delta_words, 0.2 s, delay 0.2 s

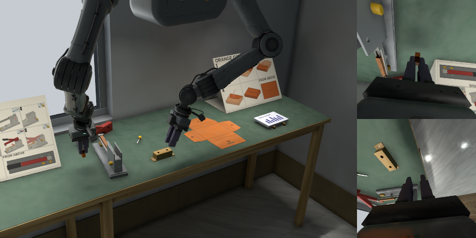R 1 837 1476, -31 94 -13, 42 2 -91, 22. L -348 877 1462, -10 97 23, -90 1 -43, 12. Base. Camera 970, 2 45 90, 100 -4 0

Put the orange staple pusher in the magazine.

R right 0 L right 71 up 14 away 49 tipaway 5 tipright 10 close 4 B500500500
